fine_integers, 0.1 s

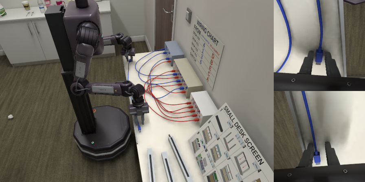R 296 -468 765, -1 -26 -97, 100 0 -1, 25. L 319 230 765, 9 25 -97, -95 32 0, 25. Base. Camera 205 -1257 1699, 8 75 -65, 99 -14 -4
29612,-46756,76472,20854,20843,-2789,2453,31921,23034,76519,-16977,23741,2220,2453,0,0,0

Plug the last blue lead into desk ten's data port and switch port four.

29071,-47725,76403,20916,20693,-2787,2453,31912,23053,76530,-16977,23741,2219,2453,14,0,-1
